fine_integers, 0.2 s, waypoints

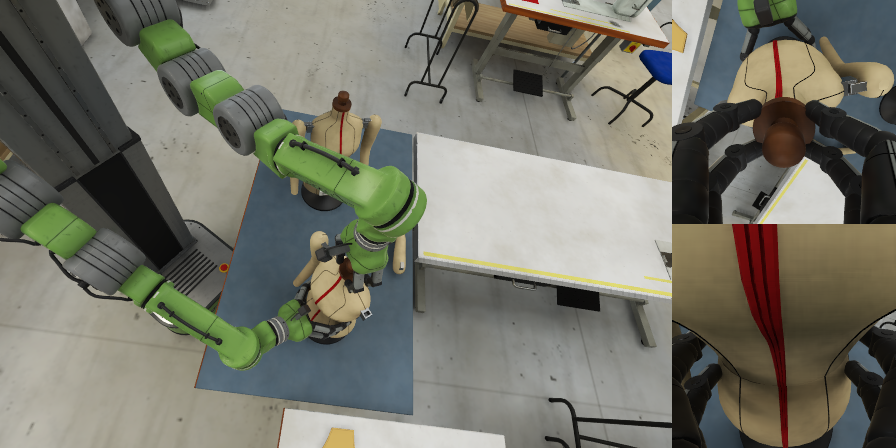R 690 102 206, 33 87 -36, 94 -35 0, 115, tips 18 -67 147, 18 65 146, -18 61 147, -18 -64 146. L 696 120 439, 0 0 -100, -82 57 0, 33, tips 19 23 146, 18 -25 146, -18 -22 145, -18 22 145. Base. Camera 732 -142 1049, -17 46 -87, 79 59 15
68971,10159,20566,-17843,-12317,-12212,11528,1831,-6664,14701,1842,6464,14634,-1842,6137,14667,-1842,-6382,14647,69556,12007,43913,14604,-27808,54,3267,1879,2344,14580,1842,-2523,14595,-1842,-2172,14533,-1842,2227,14523,0,0,0

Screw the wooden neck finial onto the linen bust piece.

68942,10456,20415,-17811,-12313,-12221,9989,1823,-6263,14798,1842,5841,14763,-1842,5240,14850,-1842,-5201,14871,69594,12055,43912,8102,-30329,37,1812,1797,1213,14222,1842,-664,13959,-1842,-596,14025,-1842,606,14000,1,-14,-3
